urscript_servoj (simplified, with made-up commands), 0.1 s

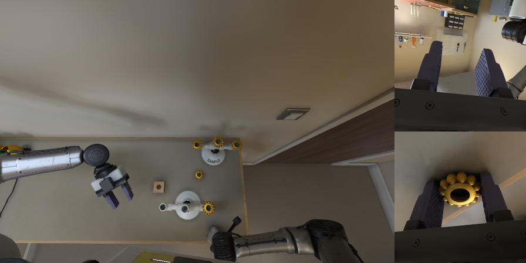R joints 17 34 -108 123 7 -86 -48, 52 -104 13, 0 0 -100, -46 -89 0, 47. L joints 61 75 -109 127 124 -69 -114, 161 259 235, -73 -54 -43, 60 -80 0, 43. Torso joints 639. Base. Head 7 69. Camera 215 7 822, 36 5 -93, 13 -99 0
right: servoj([0.3015, 0.5877, -1.8816, 2.1387, 0.1207, -1.4981, -0.8390])
right: rq_move(128)
left: servoj([1.0703, 1.3070, -1.8981, 2.2235, 2.1644, -1.2009, -1.9866])
left: rq_move(139)
set_torso([0.639])
set_base([0.000, 0.000, 0.0000])
set_head([0.1266, 1.2006])

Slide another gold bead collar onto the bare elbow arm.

right: servoj([0.3050, 0.5925, -1.8802, 2.1527, 0.1236, -1.5070, -0.8400])
right: rq_move(137)
set_base([0.000, 0.000, -0.0001])
